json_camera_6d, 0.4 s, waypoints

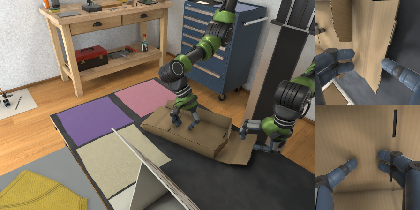R 111 82 926, 0 82 58, -85 -30 42, 34, tips 0 -26 144, 12 25 145, -12 26 145. L 322 133 803, -51 49 71, 69 72 0, 40, tips 0 29 129, 12 -27 130, -12 -27 130. Base. Camera 617, 1 -82 -58
{"right": {"position": [0.111, 0.082, 0.926], "rotation": [-0.521, 0.489, -0.699, -0.853, -0.302, 0.425], "gripper": 0.034, "thumb": [0.000, -0.026, 0.144], "index": [0.012, 0.025, 0.145], "middle": [-0.012, 0.026, 0.145]}, "left": {"position": [0.322, 0.133, 0.803], "rotation": [0.511, -0.490, 0.706, 0.692, 0.722, -0.001], "gripper": 0.040, "thumb": [0.000, 0.029, 0.129], "index": [0.012, -0.027, 0.130], "middle": [-0.012, -0.027, 0.130]}, "base": [0.000, 0.000, 0.000]}

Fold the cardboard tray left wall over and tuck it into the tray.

{"right": {"position": [0.111, 0.091, 0.933], "rotation": [-0.519, 0.495, -0.697, -0.855, -0.301, 0.423], "gripper": 0.045, "thumb": [0.000, -0.032, 0.146], "index": [0.012, 0.030, 0.147], "middle": [-0.012, 0.030, 0.147]}, "left": {"position": [0.318, 0.129, 0.801], "rotation": [0.512, -0.491, 0.705, 0.674, 0.739, 0.026], "gripper": 0.036, "thumb": [0.000, 0.025, 0.128], "index": [0.012, -0.028, 0.131], "middle": [-0.012, -0.028, 0.131]}, "base": [0.000, 0.000, 0.000]}
